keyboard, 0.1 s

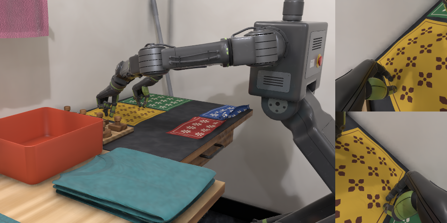R -117 426 1617, 0 100 -2, -91 1 40, 2, tips 15 28 124, 17 48 124, 7 44 74, -10 40 66, -21 39 59. L -229 422 1439, 1 100 1, 79 0 -61, 0, tips 15 -44 125, 15 -72 126, 6 -43 74, -10 -41 66, -22 -40 59. Base. Camera 1201, 1 27 96, 100 -2 0

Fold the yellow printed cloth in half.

R> x2 thumb 1 5 -1 index 1 -4 -1 middle 0 0 -2 ring 0 0 -2 little 0 0 -2 L> thumb 0 -1 -1 index 0 3 0
